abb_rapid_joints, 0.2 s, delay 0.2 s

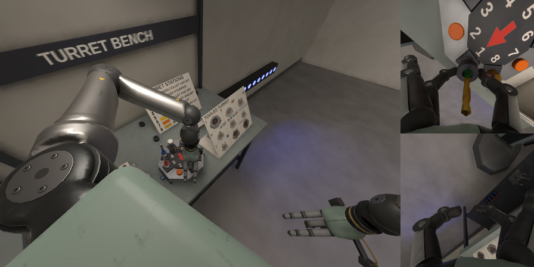R joints 111 60 -123 133 -70 0 40, 372 -263 202, -3 5 -100, -51 86 6, 18, tips 0 -19 129, 23 102 129, 0 17 131, -23 102 129. L joints 91 55 -115 127 -70 -13 9, 371 253 124, -2 0 -100, 87 49 -2, 34, tips 0 28 144, 23 -94 137, 0 -24 146, -23 -94 137. Torso joints 850. Base. Head 32 50. Camera 120 41 752, 54 35 -77, 54 -84 0
T_ROB_R: MoveAbsJ [111.3,59.6,-123.4,133.5,-69.6,0.3,39.7], vmax, fine, tool0;
T_ROB_R: g_MoveTo 18.5;
T_ROB_R: Set_thumb [0.0,-18.7,128.7];
T_ROB_R: Set_index [23.0,102.3,129.2];
T_ROB_R: Set_middle [0.0,17.5,130.7];
T_ROB_R: Set_ring [-23.0,102.5,129.1];
T_ROB_L: MoveAbsJ [90.6,54.8,-114.9,127.2,-70.4,-13.1,9.5], vmax, fine, tool0;
T_ROB_L: g_MoveTo 34.0;
T_ROB_L: Set_thumb [0.0,27.5,144.5];
T_ROB_L: Set_index [23.0,-93.8,136.6];
T_ROB_L: Set_middle [0.0,-24.1,146.0];
T_ROB_L: Set_ring [-23.0,-93.8,136.6];
Set_torso [850.1];
Set_base [0.0,0.0,0.0];
Set_head [32.5,50.0];

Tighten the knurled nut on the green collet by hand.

T_ROB_R: MoveAbsJ [111.4,59.6,-123.4,133.4,-69.6,0.3,39.6], vmax, fine, tool0;
T_ROB_R: g_MoveTo 18.2;
T_ROB_R: Set_thumb [0.0,-19.1,128.7];
T_ROB_R: Set_index [23.0,102.3,129.1];
T_ROB_R: Set_middle [0.0,17.4,130.7];
T_ROB_R: Set_ring [-23.0,102.5,129.0];
T_ROB_L: MoveAbsJ [92.5,53.9,-117.3,127.3,-69.4,-13.1,-40.8], vmax, fine, tool0;
T_ROB_L: g_MoveTo 19.3;
T_ROB_L: Set_thumb [0.0,6.7,137.4];
T_ROB_L: Set_index [23.0,-87.4,140.8];
T_ROB_L: Set_middle [0.0,4.8,133.7];
T_ROB_L: Set_ring [-23.0,-87.4,140.8];
